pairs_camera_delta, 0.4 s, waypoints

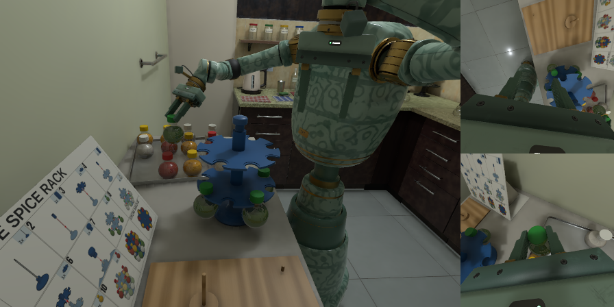R -196 -126 909, -54 81 -23, -74 -32 59, 35. L 163 -81 471, -5 90 43, -93 -20 31, 60. Base. Camera 510, 4 -90 -42

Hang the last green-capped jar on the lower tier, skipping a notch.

R: position x=+86 y=+35 z=-28 rotation rx=+0.2 ry=-11.1 rz=-5.7 grip=-10 | L: position x=+0 y=+0 z=+0 | base forward=+0 left=+0 turn_left=+0.0
